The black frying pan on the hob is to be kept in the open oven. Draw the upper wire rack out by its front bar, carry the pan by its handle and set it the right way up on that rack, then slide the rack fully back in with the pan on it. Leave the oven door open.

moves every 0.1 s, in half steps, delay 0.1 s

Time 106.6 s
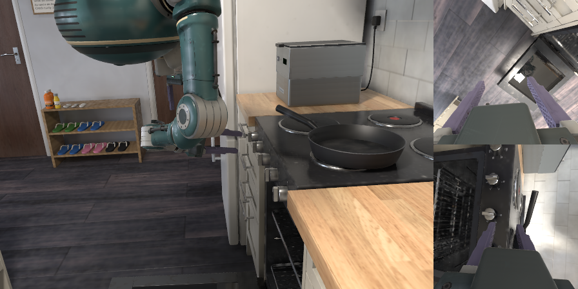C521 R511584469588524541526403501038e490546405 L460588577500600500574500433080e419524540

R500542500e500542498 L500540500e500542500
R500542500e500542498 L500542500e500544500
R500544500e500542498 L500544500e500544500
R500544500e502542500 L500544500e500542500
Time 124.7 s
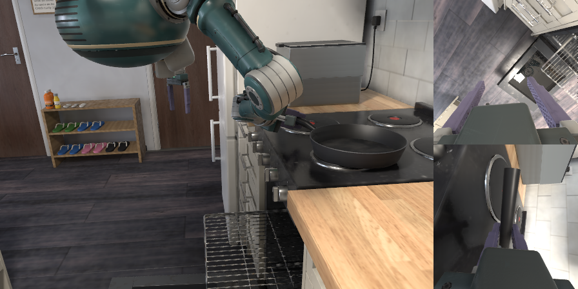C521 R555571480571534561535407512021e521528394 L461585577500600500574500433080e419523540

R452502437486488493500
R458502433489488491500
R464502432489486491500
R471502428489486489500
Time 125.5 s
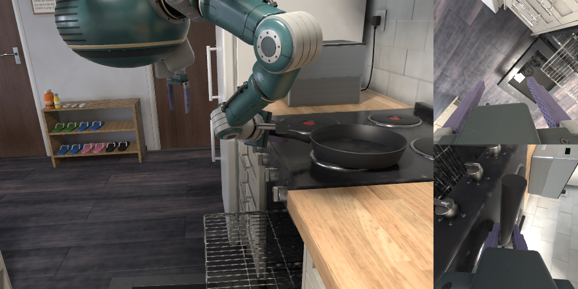C521 R540571453564536569518407532021e525510381 L460585577500600500574500433080e419523540

R498502470496498496521
R499502486
hold
hold
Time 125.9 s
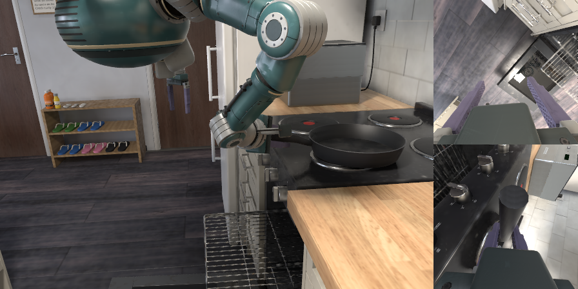C521 R540571446563534570512407535021e526506381 L460585577500600500574500433080e419524540

R500502498
hold
hold
hold
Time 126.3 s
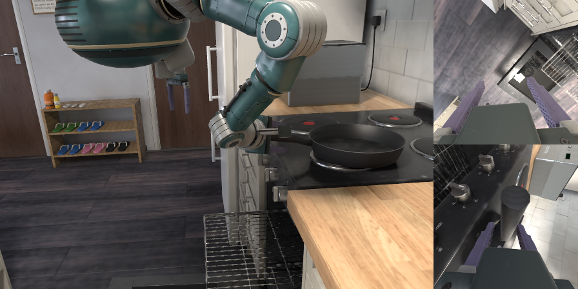C521 R540572446563535569513407535042e525506380 L460585577500600500574500433080e419524540

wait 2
R498500500502504498500
R494498500504510498500
R490498499506518496500
R488496499510524493500
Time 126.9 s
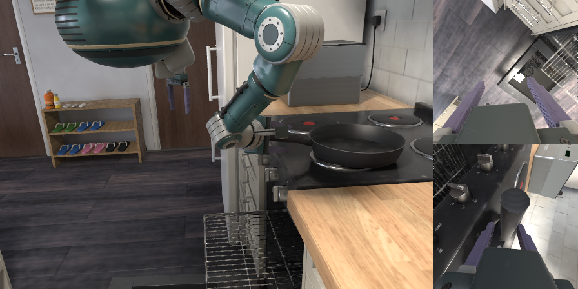C521 R539572446566533568513407533042e524508380 L460585577500600500574500433080e419524540

R486496499512530493500
R488496499512532493500
R492498497512532495500
R496498496512532495500
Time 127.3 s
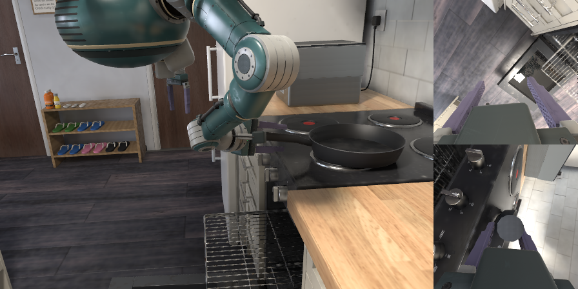C521 R537571446580525555514404523042e515519380 L460585577500600500574500433080e419524540

R500498494512534497500
R502498494512534497500
R502498494512532497500
R500498494510530499500
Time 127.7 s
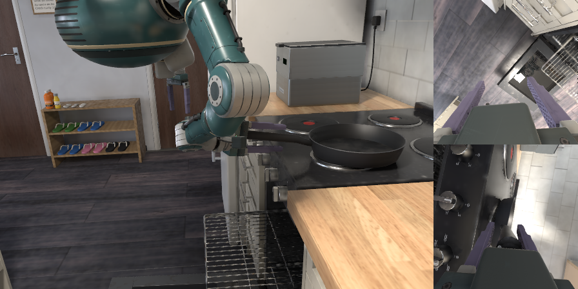C521 R536570445591518536515402510042e505529383 L460585577500600500574500433080e419524540

R500498494508522499500
R502498496506514498500e491514515
R502500498502508500500
hold
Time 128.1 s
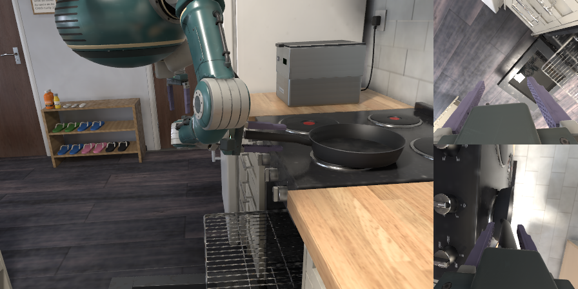C521 R537570443597515521515401501042e499534387 L460585577500600500574500433080e419523540

R500500500500500500500
hold
hold
R502500500500500500460
